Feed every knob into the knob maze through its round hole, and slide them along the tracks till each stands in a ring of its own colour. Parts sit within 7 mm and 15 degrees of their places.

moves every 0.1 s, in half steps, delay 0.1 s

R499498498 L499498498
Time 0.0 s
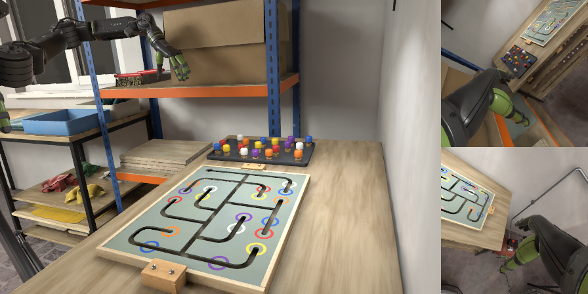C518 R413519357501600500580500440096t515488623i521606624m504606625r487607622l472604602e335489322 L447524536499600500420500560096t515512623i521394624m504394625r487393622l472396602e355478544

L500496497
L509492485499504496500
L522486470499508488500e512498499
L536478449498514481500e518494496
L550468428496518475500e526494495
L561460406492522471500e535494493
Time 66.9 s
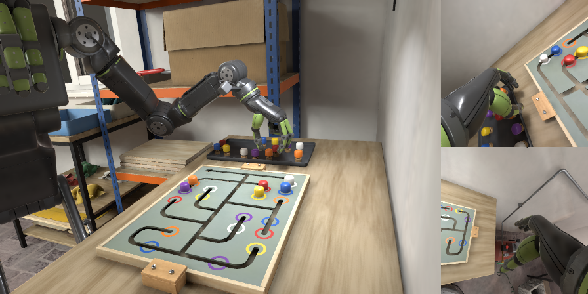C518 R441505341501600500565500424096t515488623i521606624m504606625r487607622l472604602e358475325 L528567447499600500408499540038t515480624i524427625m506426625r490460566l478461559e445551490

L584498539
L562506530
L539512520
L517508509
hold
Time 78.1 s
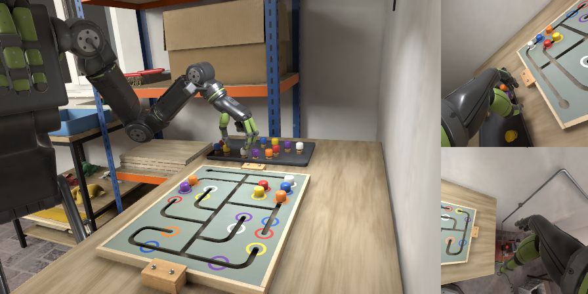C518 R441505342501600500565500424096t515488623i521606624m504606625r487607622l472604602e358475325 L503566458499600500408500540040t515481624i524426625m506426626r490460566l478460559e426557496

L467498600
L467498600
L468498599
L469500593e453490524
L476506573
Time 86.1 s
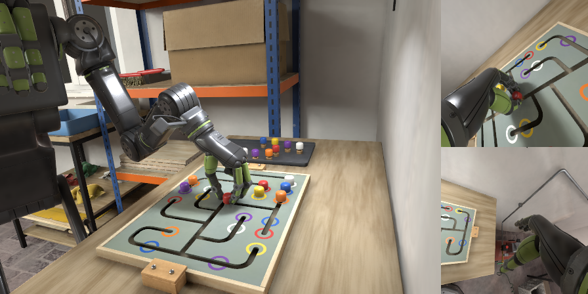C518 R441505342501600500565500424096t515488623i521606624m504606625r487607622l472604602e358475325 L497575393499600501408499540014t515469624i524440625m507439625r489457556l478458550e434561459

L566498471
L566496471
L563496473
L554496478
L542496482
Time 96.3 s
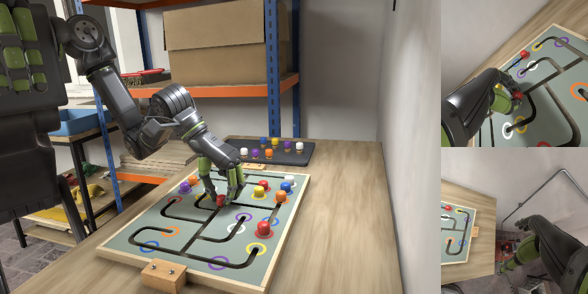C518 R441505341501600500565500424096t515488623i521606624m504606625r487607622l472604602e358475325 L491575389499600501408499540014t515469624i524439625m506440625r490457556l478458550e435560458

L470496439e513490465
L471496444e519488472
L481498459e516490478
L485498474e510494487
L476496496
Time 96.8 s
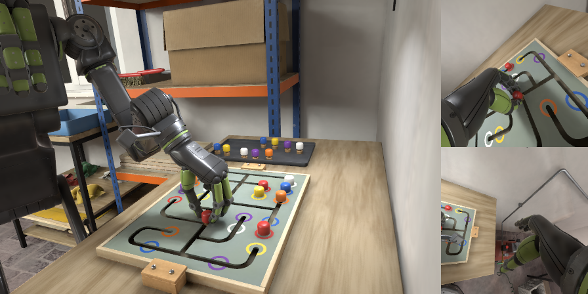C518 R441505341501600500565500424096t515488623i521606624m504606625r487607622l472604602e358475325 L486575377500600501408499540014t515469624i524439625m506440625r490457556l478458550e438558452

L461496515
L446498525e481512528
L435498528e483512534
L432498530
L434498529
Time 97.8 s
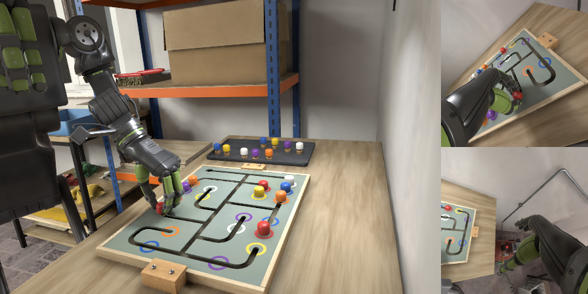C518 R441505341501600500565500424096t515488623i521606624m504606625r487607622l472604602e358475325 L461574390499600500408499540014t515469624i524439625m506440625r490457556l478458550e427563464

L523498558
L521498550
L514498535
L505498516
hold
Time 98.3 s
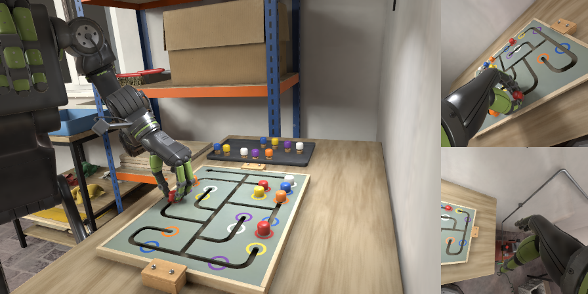C518 R441505342501600500565500424096t515488623i521606624m504606625r487607622l472604602e358475325 L466575402499600500408499540014t515469624i524439625m506440625r490457556l478458550e426563476

hold
hold
Lt501492498i498507498
L498492501t500497499i499502499m500501499
L498474501t500501500i500499500m500499500
L505456506t500503500i501497500m500496500
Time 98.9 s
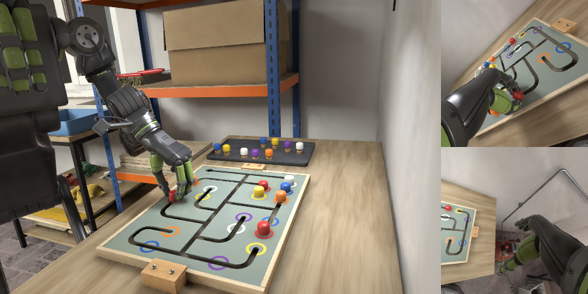C518 R441505341501600500565500424096t515488623i521606624m504606625r487607622l472604602e358475325 L466574402499600501408499540016t515470624i524439625m506440625r490457556l478458550e427563476

L531456527500494500500t500505500i501495500m500494500
L561470552500488500500t500509500i500488500m500487500r500502504l500501503
L577484566500486500500t500508500
L583494570500486500500r500502507l501502506
L583498570500484500500r500500504l500501503
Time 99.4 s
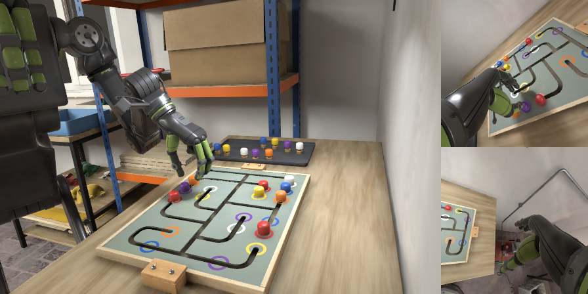C518 R441505341501600500565500424096t515488623i521606624m504606625r487607622l472604602e358475325 L479566413499600500405499532036t515479624i524427625m506427625r490459559l478459553e433560481

L581498568502484499500r500500503
L581498568502486499500r500500502l500500502
L583496570502486499500e523480533
L581496568500484497500r500500502e525480529
L581496568499484498500r500500502l500500502
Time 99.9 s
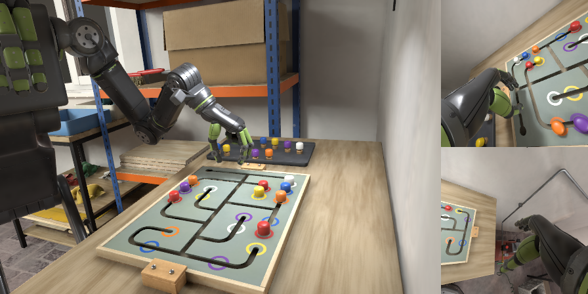C518 R441505341501600500565500424096t515488623i521606624m504606625r487607622l472604602e358475325 L500567430498600501402498520039t515480624i524426625m506426625r490459564l478461557e437556487

L581498568500484500500
L581496568502484499500r500501501
L581496568500486497500l501500501
L581496568500486497500
L580498570502484499500
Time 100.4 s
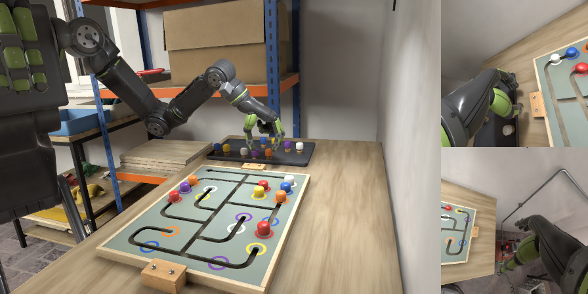C518 R441505341501600500565500424096t515488623i521606624m504606625r487607622l472604602e358475325 L525567450499600500400499505039t515480624i524426625m506426625r490460566l479461560e446550492

L581496568502484499500
L580496567500486497500
L576498565500486497500
L558506551500488500500
L536510533500492500500
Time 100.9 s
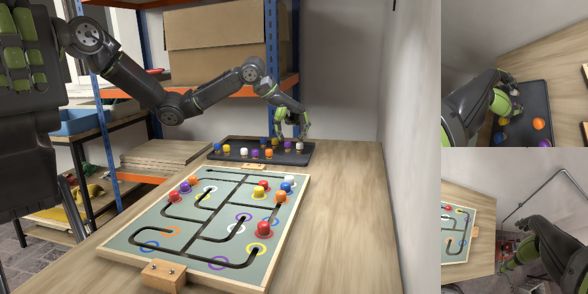C518 R441505341501600500565500424096t515488623i521606624m504606625r487607622l472604602e358475325 L545567467499600500400499492039t515480624i524426625m506426625r490460566l479461560e454543492

L517508515
hold
L497496500500500497500
hold
hold
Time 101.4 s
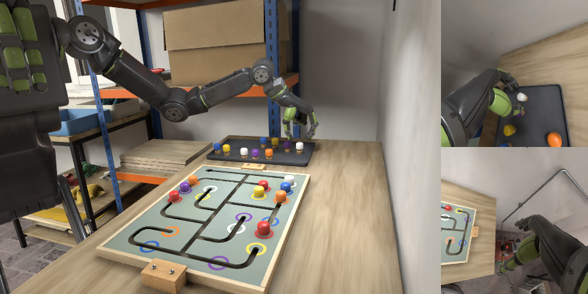C518 R441505341501600500565500424096t515488623i521606624m504606625r487607622l472604602e358475325 L551569471499600500401499489039t515480624i524426625m506426625r490460566l479461560e457541491

L497514500t500495500i500506500m500506500
L497528500t500489500i500512500m500512500
L497528500i500512500m500512500
L497518500t500490500i500505500m500505500
Lt500498500i500504500m500504500
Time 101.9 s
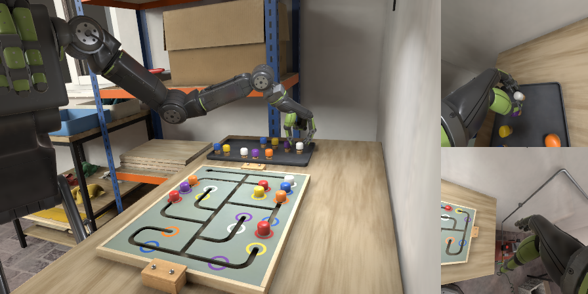C518 R441505341501600500565500424096t515488623i521606624m504606625r487607622l472604602e358475325 L551574471499600500401499489018t515471624i524438625m506437625r490460566l479461560e455543491

L497500500t500502500i499501500m500501500
Lt501498499i499504499m500504499r500500499l500500499
L497494500t501491497i499505498m500505497r500500497l500500497
L497476500t502488497i499505498m500505498
L494456499t501489497r500500497l501500497
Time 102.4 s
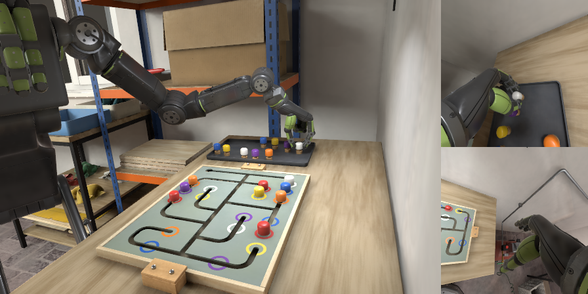C518 R441505341501600500565500424096t515488623i521606624m504606625r487607622l472604602e358475325 L550574471499600500401499489015t515470624i524440625m506440625r490460564l479461558e456542491

L473442491500506500500t501489497i499506498m500505498r500500497l501499498
L446442479500512500500r500500497l501499498
L421460468500516500500r500500497l500500498
L408482460500520500500
L404494458501520502500r500499497l500500498e449526522
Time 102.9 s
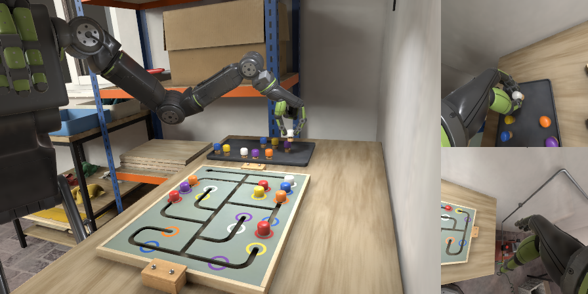C518 R441505341501600500565500424096t515488623i521606624m504606625r487607622l472604602e358475325 L538563466500600500400500498014t515469624i524439625m506439625r491460560l479460554e449546495

L404498458501520502500
L404500458498522501500
L402500460498522501500i499506499r499499499l500499498
L402500460500522503500
L404500458500522503500
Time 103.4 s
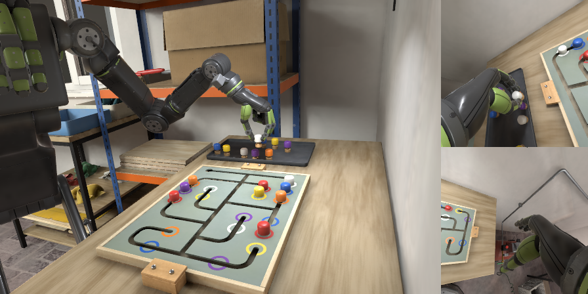C518 R441505341501600500565500424096t515488623i521606624m504606625r487607622l472604602e358475325 L513562455500600501402500517014t515469624i524440625m507439625r490459557l479459552e435552499

L404500458500522500500t500489497r500499499l500499499
L404504458500520500500
L406514462500520503500
L416524464500518503500
L443532476500512500500
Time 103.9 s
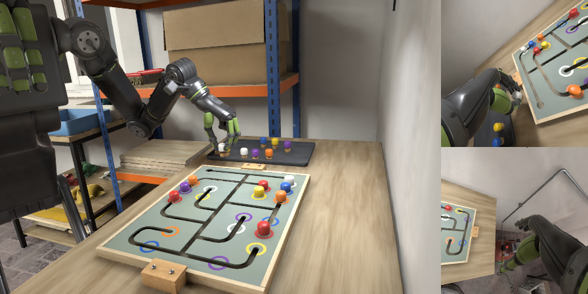C518 R441505341501600500565500424096t515488623i521606624m504606625r487607622l472604602e358475325 L488565444499600501407499536014t515469624i524440626m507439625r490458556l478458551e422555502

L470536488500506500500
L489522496
L497506500
hold
hold
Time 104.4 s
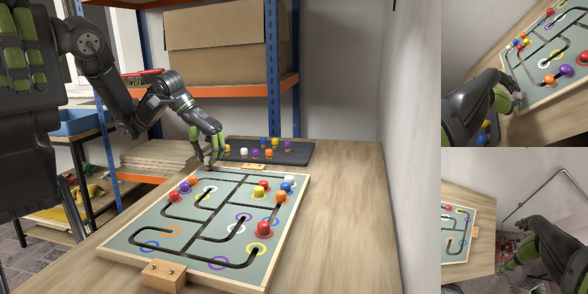C518 R441505342501600500565500424096t515488623i521606624m504606625r487607622l472604602e358475325 L483571442499600501408499539014t515469624i524440626m507439625r490458556l478458551e417556502

L497500500
L498502497
L498508497
L497512500
L496514501
L500514500
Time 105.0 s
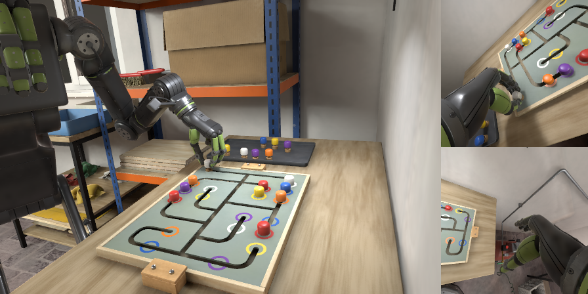C518 R441505341501600500565500424096t515488623i521606624m504606625r487607622l472604602e358475325 L483573441499600501408499539014t515469624i524440626m507439625r490458556l478458551e415556502

L510508497
L523500490
L541496481
L554498475
L562496472
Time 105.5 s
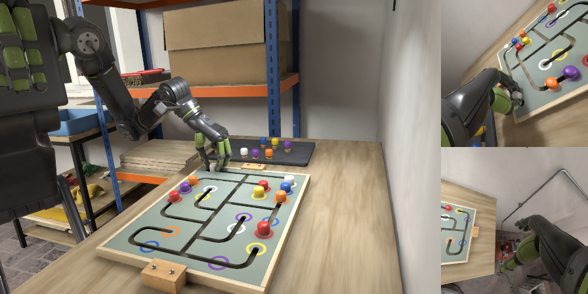C518 R441505342501600500565500424096t515488623i521606624m504606625r487607622l472604602e358475325 L490575438499600501408499540014t514469624i524440626m507439625r490458556l478458551e422557498

L565496472
L560498473
L556496474
L541496481
L525496486499500498500
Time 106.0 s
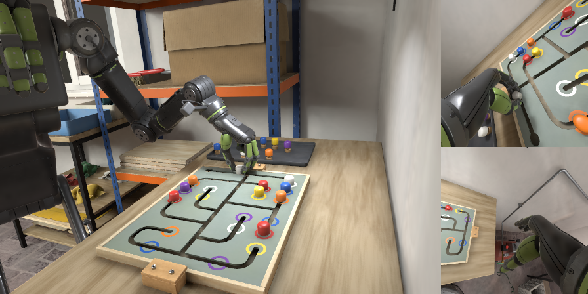C518 R441505341501600500565500424096t515488623i521606624m504606625r487607622l472604602e358475325 L506575431499600501408498540014t514469624i524440626m507439625r490458556l478458551e436556490

L500498477
L482496461
L472496445
L471496437
L469498435
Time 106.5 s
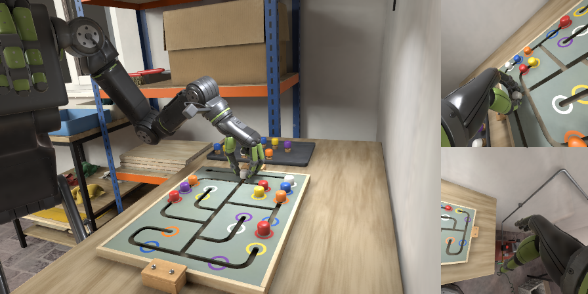C518 R441505341501600500565500424096t515488623i521606624m504606625r487607622l472604602e358475325 L505575421499600501408499540014t514469624i524440626m507439625r490458556l478458551e437557482

L469498435
L468496433
L469496435
L468498433
L467498435
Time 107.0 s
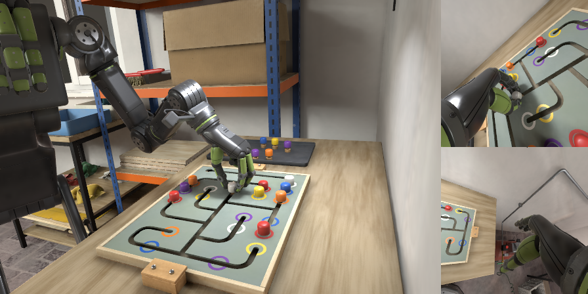C518 R441505341501600500565500424096t515488623i521606624m504606625r487607622l472604602e358475325 L497575403499600501408499540014t514469624i524440626m507439625r490458556l478458551e437559469

L468498436
L473498440
L480496452
L484496470
L474498493
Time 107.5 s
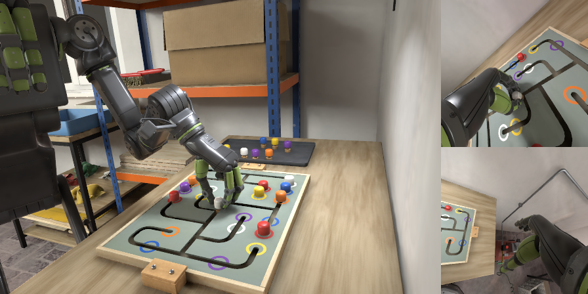C518 R441505341501600500565500424096t515488623i521606624m504606625r487607622l472604602e358475325 L491575389499600501408499540014t514469624i524440626m507439625r490458556l478458551e436560459

L463498511
L452498523t502489497i499506498m499505499r500499499
L447498526
L456498532e482508535
L477498539t501491498i499505498m500503499
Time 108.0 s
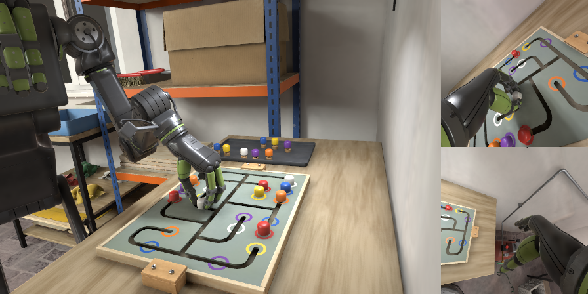C518 R441505342501600500565500424096t515488623i521606624m504606625r487607622l472604602e358475325 L480575392500600500408499540014t515469624i524440625m506440625r490457556l478458550e430562464

L501498550t501493498i499504498m500502499
L520498558
L527498563
L525498561
L519496546
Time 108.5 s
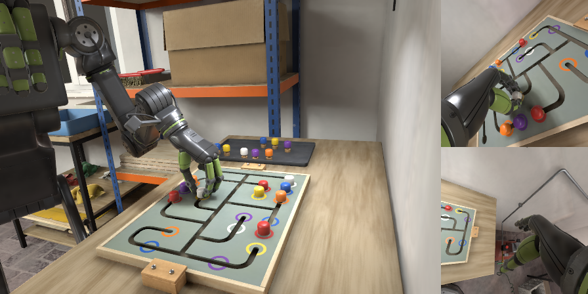C518 R441505341501600500565500424096t515488623i521606624m504606625r487607622l472604602e358475325 L482575405499600500408499540015t515469624i524440625m506439625r490457555l478458550e429562475

L513498533
L505498516
hold
hold
Lt500495499i499503499
L498494501t500498500i500501500m500501500
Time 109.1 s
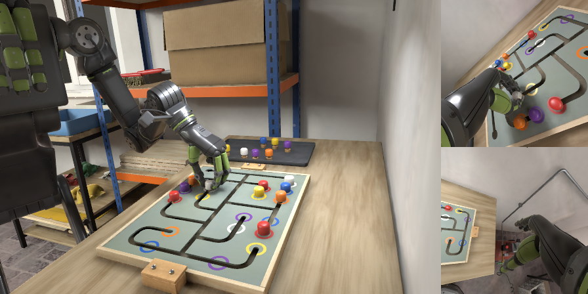C518 R441505341501600500565500424096t515488623i521606624m504606625r487607622l472604602e358475325 L485575412499600500408499540015t515469624i524440625m506439625r490457555l478458550e429561481

L498476501t500501500i500499500m500499500
L499460506t500503500i500497500m500496500
L503458536500492500500t500505500i500495500m500494500
L507466568500484500500t500509500i500489500m500488500r500502504l500502504
L509480589500480500500t500508500i500490500r500501503l500501503
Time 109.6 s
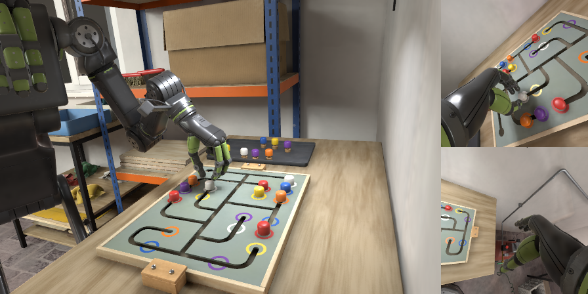C518 R441505341501600500565500424096t515488623i521606624m504606625r487607622l472604602e358475325 L486568415499600500407499538021t515472624i524436625m506436626r490457555l478458550e431560481

L511492598500478500500r500502507l501502506
L512498600501478502500r500501504l500501502
L514498599503478500500m501500500l500500502
L512498597502478499500r500500502l500500502
L512498600500476500500
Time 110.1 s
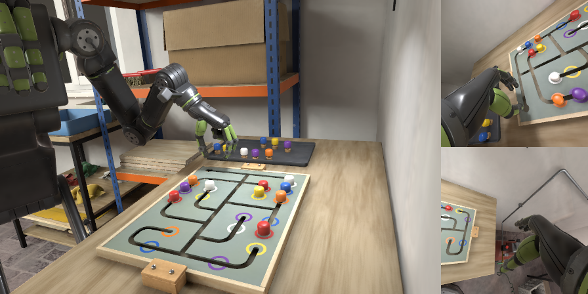C518 R441505342501600500565500424096t515488623i521606624m504606625r487607622l472604602e358475325 L490566444499600500401499517038t515480624i524427625m506426626r490460562l478460556e422558496

L514498599500476500500r500500502
L514498599502478499500r500500502l500500502
L512498597502478499500r500500502
L510500591500478500500
L509508569500484500500l501501501
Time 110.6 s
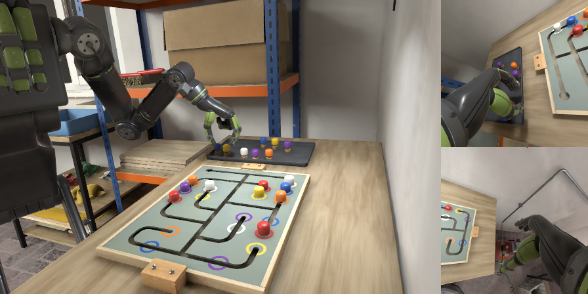C518 R441505342501600500565500424096t515488623i521606624m504606625r487607622l472604602e358475325 L494566470499600500400499495039t515480624i524427625m507426626r490460566l478460559e413556504

L506512546502490499500
L499508521
hold
L499498498
hold
